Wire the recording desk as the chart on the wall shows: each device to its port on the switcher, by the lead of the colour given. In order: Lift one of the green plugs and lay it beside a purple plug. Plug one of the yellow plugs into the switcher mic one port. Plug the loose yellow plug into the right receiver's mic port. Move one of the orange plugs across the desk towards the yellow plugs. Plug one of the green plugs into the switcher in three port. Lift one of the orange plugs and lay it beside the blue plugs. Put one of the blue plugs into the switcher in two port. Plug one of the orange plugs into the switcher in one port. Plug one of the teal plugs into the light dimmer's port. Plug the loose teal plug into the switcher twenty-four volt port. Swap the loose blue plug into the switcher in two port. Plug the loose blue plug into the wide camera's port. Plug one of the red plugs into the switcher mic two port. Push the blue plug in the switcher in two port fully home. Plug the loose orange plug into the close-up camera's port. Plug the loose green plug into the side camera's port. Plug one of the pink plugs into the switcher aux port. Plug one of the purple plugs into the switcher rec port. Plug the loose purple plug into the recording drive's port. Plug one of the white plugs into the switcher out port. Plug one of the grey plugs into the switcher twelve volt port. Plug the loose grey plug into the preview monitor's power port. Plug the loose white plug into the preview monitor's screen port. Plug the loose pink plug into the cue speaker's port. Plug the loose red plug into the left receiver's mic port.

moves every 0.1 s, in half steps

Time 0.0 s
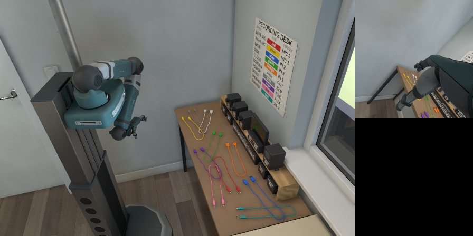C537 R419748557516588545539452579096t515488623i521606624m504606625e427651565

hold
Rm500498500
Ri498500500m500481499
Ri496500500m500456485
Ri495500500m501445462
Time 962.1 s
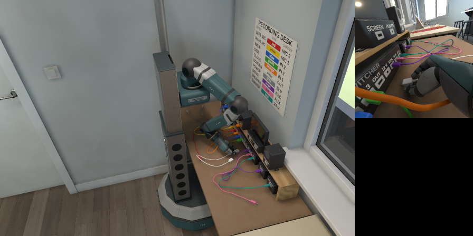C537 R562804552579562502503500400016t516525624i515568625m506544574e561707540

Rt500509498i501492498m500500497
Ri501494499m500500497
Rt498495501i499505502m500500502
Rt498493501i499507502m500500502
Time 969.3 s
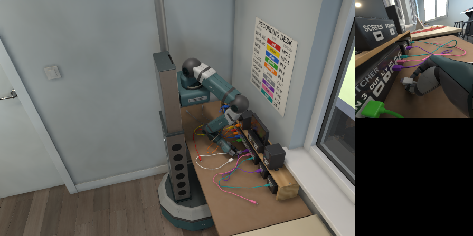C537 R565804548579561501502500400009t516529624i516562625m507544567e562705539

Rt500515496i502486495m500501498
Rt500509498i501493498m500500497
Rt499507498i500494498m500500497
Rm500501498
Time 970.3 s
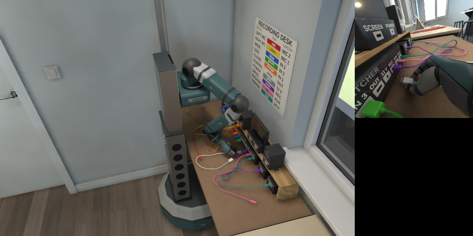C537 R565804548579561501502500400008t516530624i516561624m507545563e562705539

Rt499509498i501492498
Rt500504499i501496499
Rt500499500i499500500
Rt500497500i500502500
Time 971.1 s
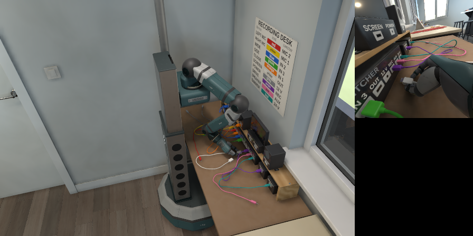C537 R565804548579561501502500400012t517528624i516563625m507545563e562705539

R499502494501504494500
R500502490500506492500
R502502490500506490500
R502502492500504492500
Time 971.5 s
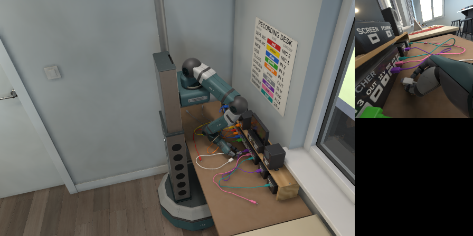C537 R566804546583556499498500400013t517527624i516563625m507545563e561707539

Ri499501500
hold
R500500500
hold
R500500500
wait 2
Rt498504500i500499501m499499512
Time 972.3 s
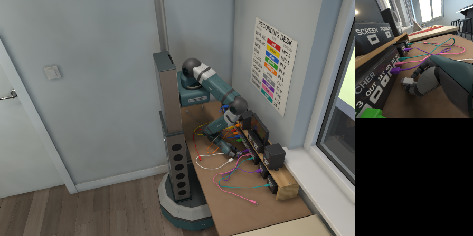C537 R566804546583556498498500400013t517527624i515564624m507545563e560707539

R500502500
Ri500498501
Rt499504500i500496500
Rt499500500i500499500
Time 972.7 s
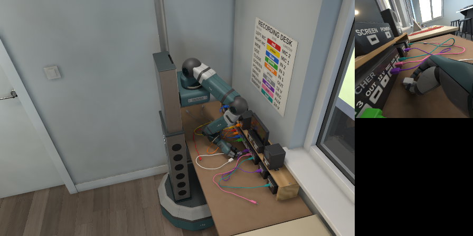C537 R566804546583555498498500400009t516530624i516562626m506544574e560707539

Rt500507498i501492497m500500498
Rt500514496i502486495m500500497
Rt501519494i503482493m500500497
Rm500500497
Rt500519494m500500497
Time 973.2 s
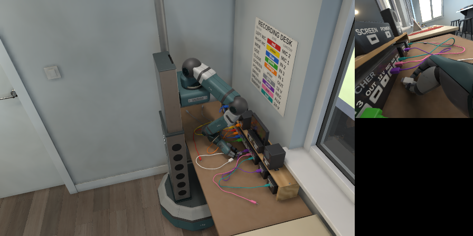C537 R566804546583556498498500400007t517531624i516560625m506544571e560707539

Rm500500497
Rm500500497
hold
R500504498t500518494m500500497
hold
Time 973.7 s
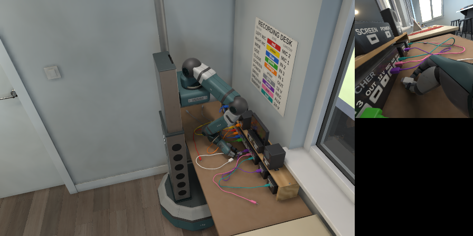C537 R566804546583555498498500400006t517531624i516560625m506544566e560707539

R500506498i502484494m500500497
R500508498
Rm500501497
hold
hold
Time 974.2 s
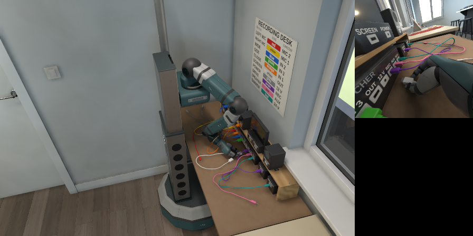C537 R566804546583555498498500400007t517531624i516560625m506545562e560708539

R500506500
R500502502
R500496502
R497490503
R497486503t500514496i502487496
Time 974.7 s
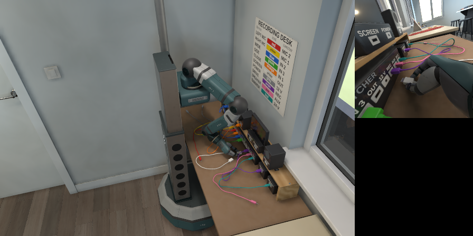C537 R565803547583556498498500400007t516531624i516560625m506545562e560707539

R497490503t500509498i501492498
Rt500507498i501494498
Ri501493498
hold
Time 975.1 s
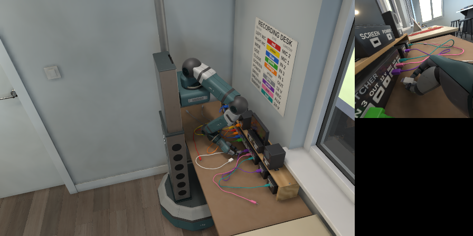C537 R565802547583556498498500400008t516531624i516561625m506545562e561706539

hold
R496494507500498500500
R494488515500496502500
R495484521500494502500
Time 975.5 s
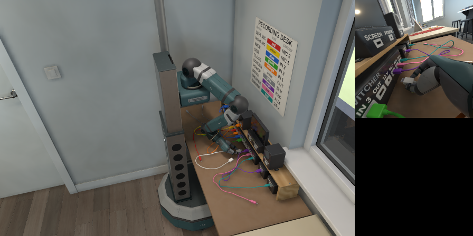C537 R564800549583556500500500400008t516531624i516561625m506545562e561706539

R500484525499492504500
R506488526500488508500
R511490525502486511500
R513490524502486511500
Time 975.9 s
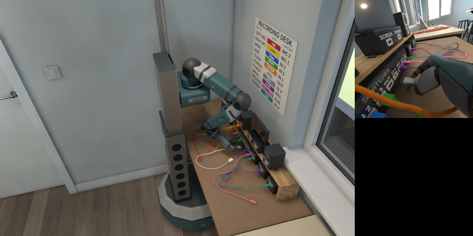C537 R565798555579561507508500400008t516531624i516562625m506545562e565703542

R513490524500486508500
R513492522501488506500
R512494517500490502500
R508498510500494500500
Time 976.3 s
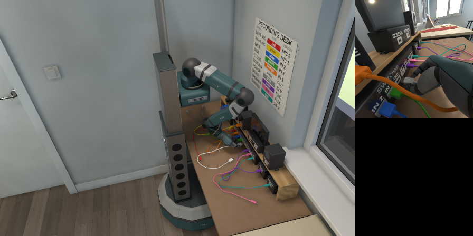C537 R568797559576564513516501401008t516531624i516561625m506545562e570700546

hold
hold
hold
hold
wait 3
